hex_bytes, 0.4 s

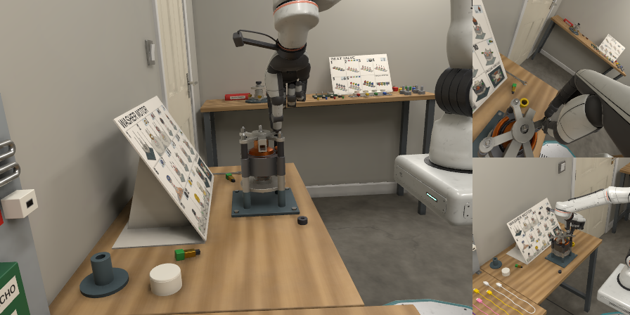R 90 169 916, -5 100 4, 2 -4 100, 0, tips 20 50 176, 24 78 178, 9 64 89, -15 61 80, -31 60 72. Base. Camera 1165, -2 27 96, 100 6 0

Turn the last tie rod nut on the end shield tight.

7FD7FE7FC800800800EFE81A7AF8027EE87B8048017EC8418007DC83B7FE7E782D800800800
